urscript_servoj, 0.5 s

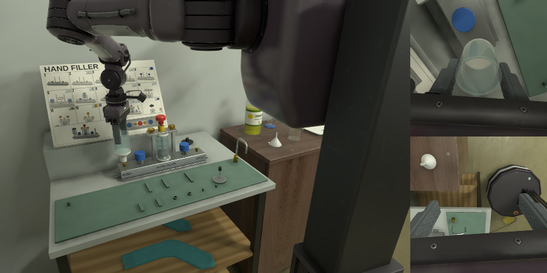R joints 152 58 -147 115 -78 26 -151, 420 -331 363, -1 0 -100, -96 -26 1, 110. L joints 91 53 -113 74 -69 7 1, 533 390 155, 0 0 -100, -93 36 0, 55. Torso joints 843. Camera -404 382 531, 88 -28 -39, -31 -95 1
servoj([2.6504, 1.0140, -2.5576, 2.0083, -1.3696, 0.4495, -2.6330]) # right
rq_move(0) # right
servoj([1.5902, 0.9194, -1.9686, 1.2853, -1.2045, 0.1181, 0.0205]) # left
rq_move(128) # left
set_torso([0.843])

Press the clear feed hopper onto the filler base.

servoj([1.5575, 0.9119, -1.9697, 1.2740, -1.1689, 0.1054, 0.0217]) # left
rq_move(151) # left
